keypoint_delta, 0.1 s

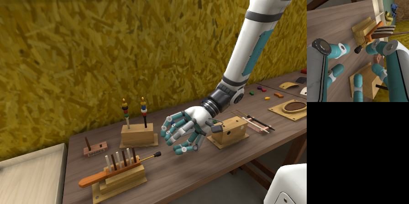R 36 349 377, -80 50 -34, -52 -27 81, 56, tips 0 -36 146, 34 -11 146, 21 29 147, -21 29 146, -34 -11 146. Base. Camera 424, -3 46 89, 100 7 0

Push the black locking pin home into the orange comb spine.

R489509495495497508505502492t500507500i493502500m496494500r503494500l506501500 B500500500
